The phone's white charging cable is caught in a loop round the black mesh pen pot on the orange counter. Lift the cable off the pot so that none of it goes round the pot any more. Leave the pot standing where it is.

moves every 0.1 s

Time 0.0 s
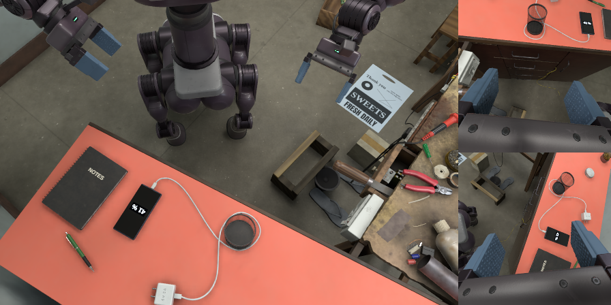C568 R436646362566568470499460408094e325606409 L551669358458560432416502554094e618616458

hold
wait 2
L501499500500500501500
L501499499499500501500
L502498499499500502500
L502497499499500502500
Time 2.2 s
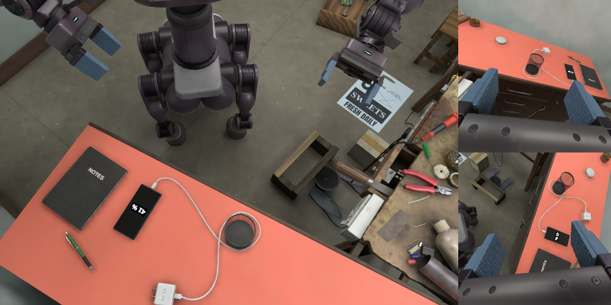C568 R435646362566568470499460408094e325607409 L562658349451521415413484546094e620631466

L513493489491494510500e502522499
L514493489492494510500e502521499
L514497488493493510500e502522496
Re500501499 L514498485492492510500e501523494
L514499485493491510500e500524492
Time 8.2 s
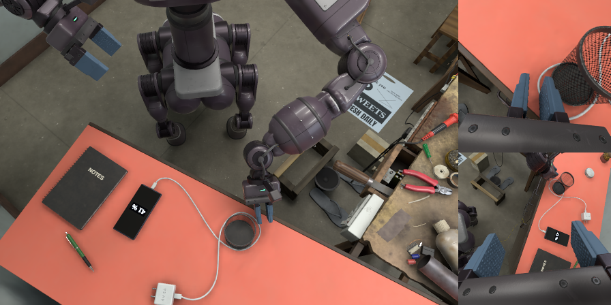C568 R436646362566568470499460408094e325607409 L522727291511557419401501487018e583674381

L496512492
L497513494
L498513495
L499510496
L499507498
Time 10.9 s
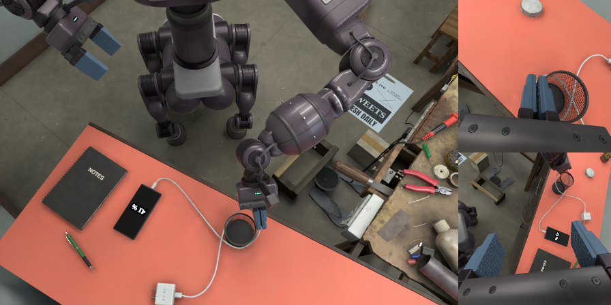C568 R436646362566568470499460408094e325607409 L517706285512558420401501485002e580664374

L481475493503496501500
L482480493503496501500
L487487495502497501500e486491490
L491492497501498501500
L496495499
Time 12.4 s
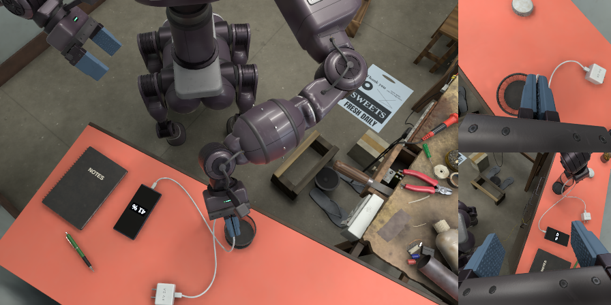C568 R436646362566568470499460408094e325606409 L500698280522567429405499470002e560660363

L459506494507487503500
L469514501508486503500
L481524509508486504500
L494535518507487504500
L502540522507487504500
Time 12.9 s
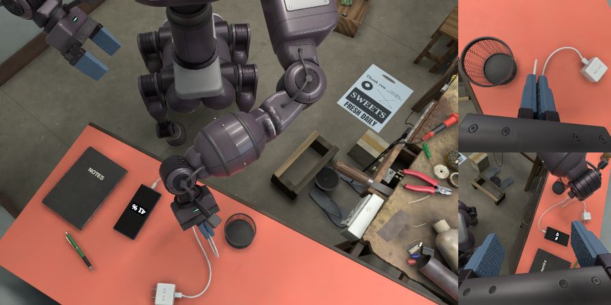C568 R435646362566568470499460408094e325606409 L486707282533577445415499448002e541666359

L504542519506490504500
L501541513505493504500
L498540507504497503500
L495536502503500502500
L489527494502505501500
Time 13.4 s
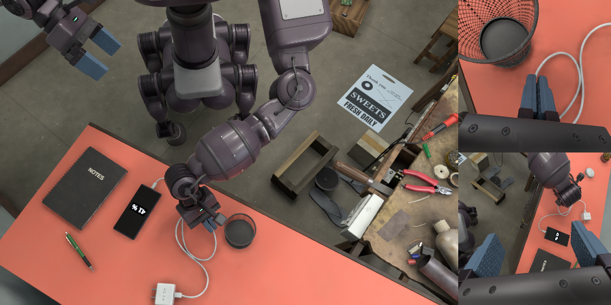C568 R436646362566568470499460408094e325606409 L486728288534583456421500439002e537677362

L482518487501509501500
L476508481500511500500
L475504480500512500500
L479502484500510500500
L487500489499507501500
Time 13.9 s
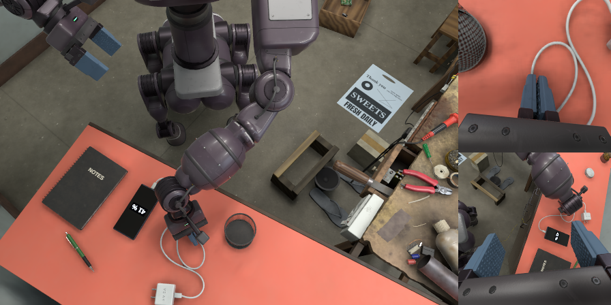C568 R436646362566568470499460408094e325606409 L475733279525584452411500454002e524676362

L494500495
hold
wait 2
L500500500500500500520
hold
hold
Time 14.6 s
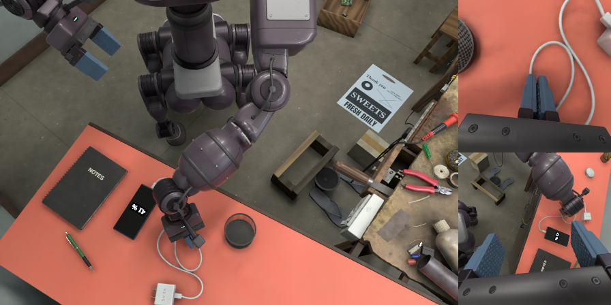C568 R436646362566568470499460408094e325606409 L474733278523584451410499456002e523676361

hold
hold
hold
hold
L500497501
L499493502500500500503
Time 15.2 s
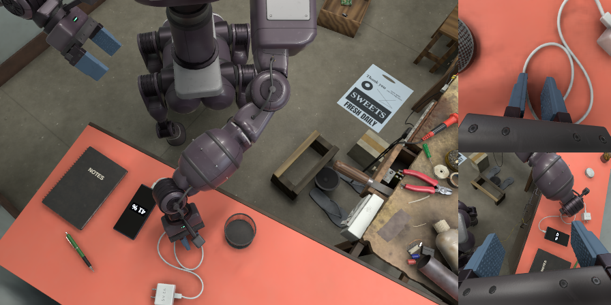C568 R436646362566568470499460408094e325606409 L474733278523584451410499457022e523676361

L499486504
L499479507500500500509
L500471512
L502465518501500500514e524486495
L506461524e530484495
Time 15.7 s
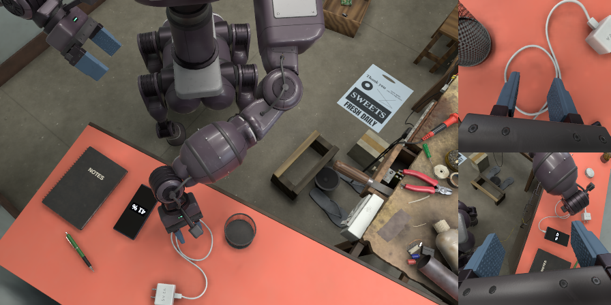C568 R436646362567568470499460408094e325606409 L473721284523584451410499457048e531672360

L509459528501500500517
L511458532
L512457532501500500514
L511461530
L509467525501499500503
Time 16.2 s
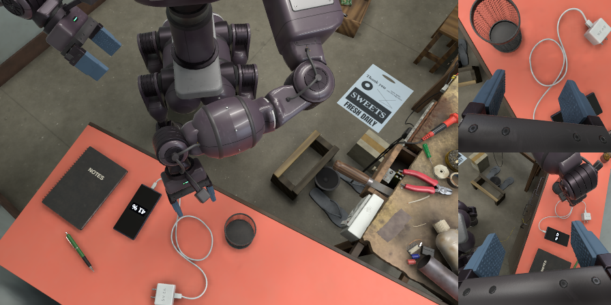C568 R436646362567568470499460408094e325606409 L479699299523584451410499457077e546664359

L506477518
L504486511
L502494505501500500500
hold
hold
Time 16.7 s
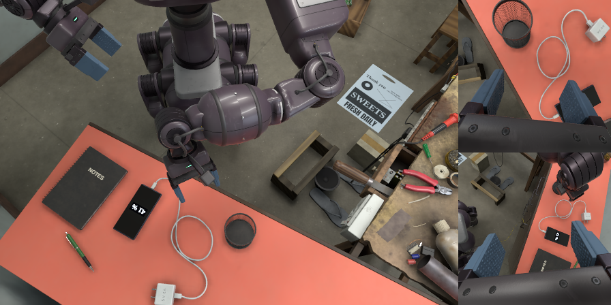C568 R436646362566568470499460408094e325606409 L481692305523585452410500457080e550662360

L500500500
hold
hold
hold
hold
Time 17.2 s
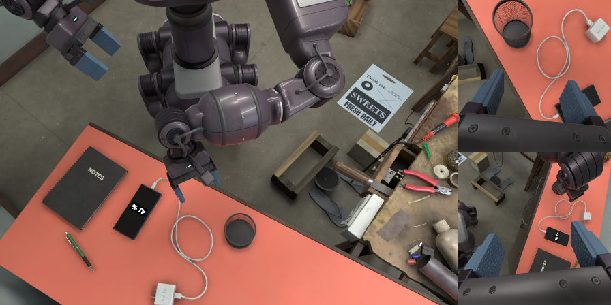C568 R436646362566568470499460408094e325606409 L481692305523585452410500457080e550662359

hold
hold
hold
hold
hold
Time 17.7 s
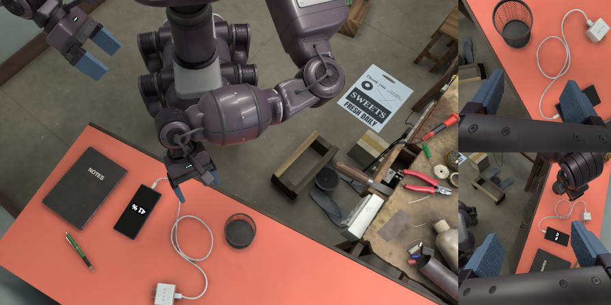C568 R436646362566568470499460408094e325606409 L481692305523585452410500457080e550662359

done
